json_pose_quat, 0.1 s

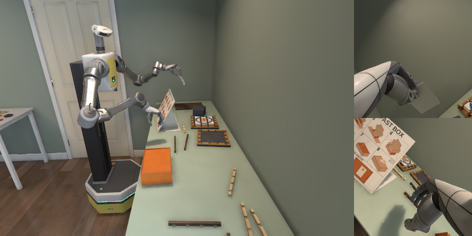R 463 -287 934, 0 0 -100, 97 24 0, 48, tips 13 19 134, 25 83 135, 6 83 135, -12 84 131. L 669 268 1182, 66 -12 -74, -73 13 -67, 0, tips 17 -43 133, 25 -54 135, 6 -55 136, -11 -49 130. Base. Camera 597 -1598 1524, 2 92 -39, 100 -3 -2
{"right": {"position": [0.463, -0.287, 0.934], "rotation": [0.000, 0.616, 0.788, -0.003], "gripper": 0.048, "thumb": [0.013, 0.019, 0.134], "index": [0.025, 0.083, 0.135], "middle": [0.006, 0.083, 0.135], "ring": [-0.012, 0.084, 0.131]}, "left": {"position": [0.669, 0.268, 1.182], "rotation": [0.229, -0.599, 0.716, -0.277], "gripper": 0.000, "thumb": [0.017, -0.043, 0.133], "index": [0.025, -0.054, 0.135], "middle": [0.006, -0.055, 0.136], "ring": [-0.011, -0.049, 0.130]}, "base": [0.000, 0.000, 0.000]}

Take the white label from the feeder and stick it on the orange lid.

{"right": {"position": [0.462, -0.289, 0.935], "rotation": [0.000, 0.616, 0.788, -0.002], "index": [0.024, 0.083, 0.135], "middle": [0.006, 0.082, 0.135], "ring": [-0.012, 0.083, 0.131]}, "left": {"position": [0.667, 0.266, 1.183], "rotation": [0.230, -0.598, 0.716, -0.276], "thumb": [0.011, -0.058, 0.127], "index": [0.023, -0.045, 0.131], "middle": [0.006, -0.049, 0.132], "ring": [-0.012, -0.049, 0.130]}, "base": [-0.006, -0.021, -0.003]}
